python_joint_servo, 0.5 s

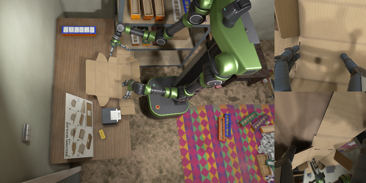R joints 19 18 76 49 -79 154, 581 -245 827, -20 56 -81, -95 -30 2, 126, tips 0 -75 145, 12 104 128, -12 104 128. L joints -9 2 99 36 -75 88, 567 86 821, 41 3 -91, -1 -100 -4, 110, tips 0 64 145, 12 -63 147, -12 -62 147. Torso joints 628. Base. Camera 731 596 2367, -16 -30 -94, -98 13 13
right.servo_j([0.333, 0.320, 1.325, 0.848, -1.378, 2.688])
right.gripper.move(0.126)
right.move_thumb(0.000, -0.075, 0.145)
right.move_index(0.012, 0.104, 0.128)
right.move_middle(-0.012, 0.104, 0.128)
left.servo_j([-0.162, 0.037, 1.736, 0.624, -1.316, 1.539])
left.gripper.move(0.110)
left.move_thumb(0.000, 0.064, 0.145)
left.move_index(0.012, -0.063, 0.147)
left.move_middle(-0.012, -0.062, 0.147)
torso.move(0.628)
base.move(0.000, 0.000, 0.000)

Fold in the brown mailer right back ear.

right.servo_j([0.247, 0.229, 1.493, 0.890, -1.425, 2.723])
right.move_thumb(0.000, -0.074, 0.146)
right.move_index(0.012, 0.103, 0.128)
left.servo_j([-0.159, 0.036, 1.703, 0.640, -1.296, 1.521])
left.gripper.move(0.107)
left.move_thumb(0.000, 0.067, 0.145)
left.move_index(0.012, -0.062, 0.147)
left.move_middle(-0.012, -0.053, 0.149)
torso.move(0.627)
